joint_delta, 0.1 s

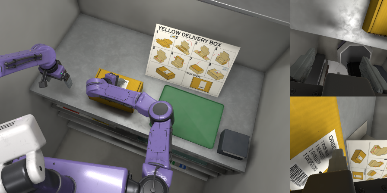R joints 80 7 77 77 -106 -110 43, 607 -43 99, 61 -41 -68, 69 -14 71, 0. L joints 148 10 11 103 -5 -56 21, 504 220 211, 0 0 -100, -20 -98 0, 94. Torso joints 789. Base. Camera 26 -209 1186, 42 3 -91, 13 -99 3

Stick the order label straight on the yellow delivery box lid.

R493496493481482526486500 L500500500500500501500500
